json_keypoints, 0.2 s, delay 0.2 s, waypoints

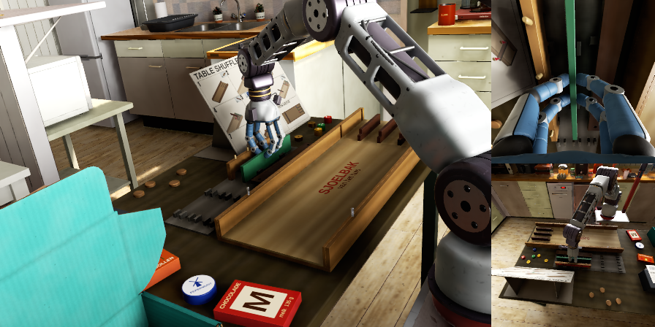R 911 -334 52, -1 0 -100, -100 1 1, 5, tips 19 -11 146, 18 10 146, -18 10 146, -18 -10 146. Base. Camera 223 691 543, 55 -74 -39, -82 -55 -12
{"arm": {"points": [912.1, -333.7, 171.7, 923.6, -334.0, 51.6, 898.8, -333.7, 51.8], "thumb": [18.6, -10.6, 146.3], "index": [18.4, 10.2, 146.3], "middle": [-18.4, 10.5, 146.2], "ring": [-18.4, -10.3, 146.3]}, "base": [0.0, 0.0, 0.000]}

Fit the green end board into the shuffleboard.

{"arm": {"points": [906.8, -336.6, 215.9, 916.3, -336.1, 95.8, 896.3, -335.8, 95.9], "thumb": [18.7, 2.9, 139.8], "index": [18.4, -8.9, 137.3], "middle": [-18.4, -8.6, 136.9], "ring": [-18.4, 9.2, 137.1]}, "base": [0.0, 0.7, 0.000]}
